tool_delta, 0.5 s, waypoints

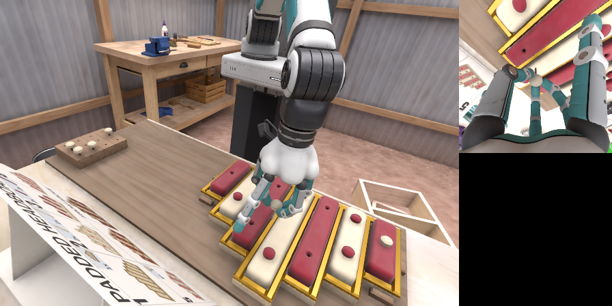R 123 330 340, 0 100 0, 84 0 -54, 19, tips 0 -18 146, 100 -32 140, 10 15 146, -10 14 146, -96 -31 142. Base. Camera 474, 5 54 84, 100 -9 0

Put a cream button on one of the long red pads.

R495589509499500500485t500509496i501500500m495492495r504496497l500500500 B500500500
